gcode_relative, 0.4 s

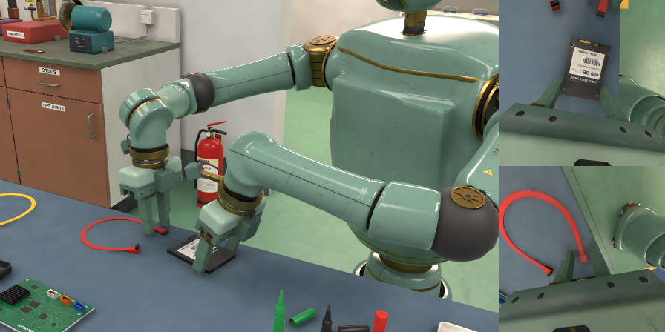R 580 -146 14, -2 7 -100, -95 -31 0, 30. L 540 3 15, 10 -32 -94, -96 -28 0, 69. Camera 924 621 484, -54 -75 -39, -82 57 4

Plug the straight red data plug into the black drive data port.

T1 G91 G1 X-0.5 Y1.9 Z-1.4
T2 G91 G1 X0.0 Y0.0 Z0.0 A0.0 B0.0 C0.0 S59.1
